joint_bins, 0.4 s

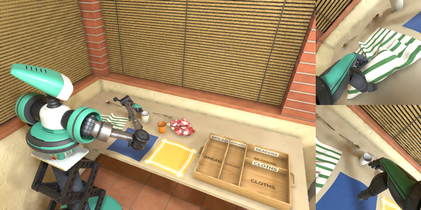R joints 47 54 -43 119 40 -82 49, 504 -200 966, 1 1 -100, 100 -1 1, 96, tips 15 -10 123, 21 104 125, 4 104 126, -13 105 122, -28 103 103. L joints 18 35 -45 125 5 -84 54, 411 97 834, 0 0 -100, -100 0 0, 64, tips 15 -4 124, 21 -84 125, 4 -83 125, -13 -80 122, -28 -79 109. Torso joints 283. Base. Camera -626 -960 1915, 76 37 -54, 44 -90 -1

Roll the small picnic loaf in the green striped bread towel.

128 128 128 128 128 128 128 254 128 128 128 128 128 128 128 128 128 128 128 128 128 128 128 127 129 128 127 127 130 129 132 128 128 128 128 128 128 128 128 128 128 128 128 128 128 128 128 128 128 128
